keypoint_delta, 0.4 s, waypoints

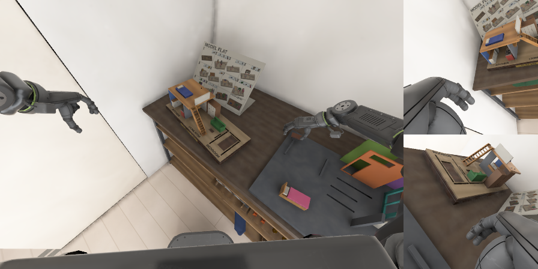R 427 546 421, 0 100 0, -87 0 49, 58, tips 13 4 105, 20 74 105, 6 74 105, -9 33 55, -18 33 50. L -332 311 295, 0 100 0, -11 0 -99, 60, tips 13 -3 105, 20 -75 105, 5 -75 105, -8 -33 56, -18 -33 50. Base. Camera 640, 0 79 61, 100 0 0

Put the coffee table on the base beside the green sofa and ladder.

R500501501497499501505499497t500501500i500500500m500500500r500500500l499500499 L501500501499500495500500504t500500500i500500500m500501500r500500500l500500501 B502498500
